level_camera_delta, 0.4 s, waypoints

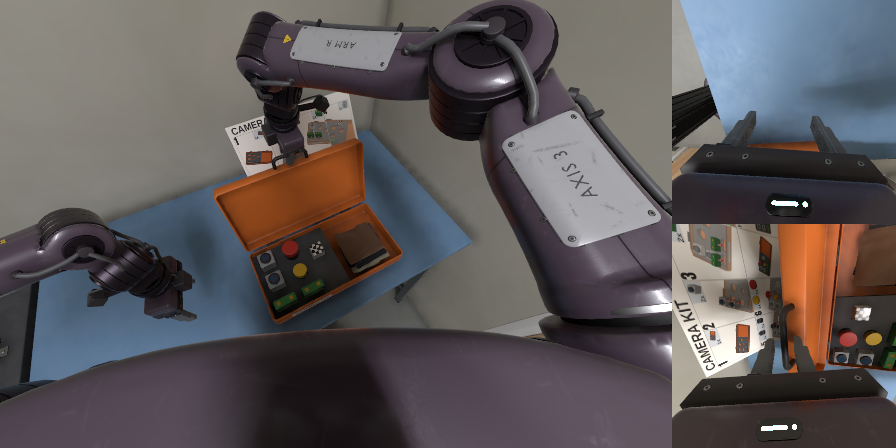R -125 439 477, -12 97 23, 47 26 -84, 27. L -346 582 149, 0 100 0, -33 0 94, 79. Base. Head -3 58. Camera 725, 0 85 52, 100 0 0

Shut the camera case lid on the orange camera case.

R499500501500500500497 L500500500 B500500500 E500500
